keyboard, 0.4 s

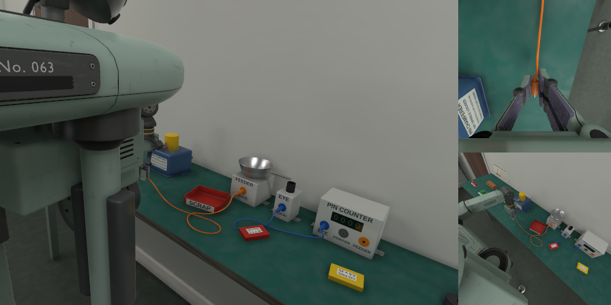R -260 410 922, 0 100 0, -58 0 -82, 13. Base. Camera 472, 3 31 95, 99 -11 0

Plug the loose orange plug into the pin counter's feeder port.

> d59 r57 s51 e10 x12
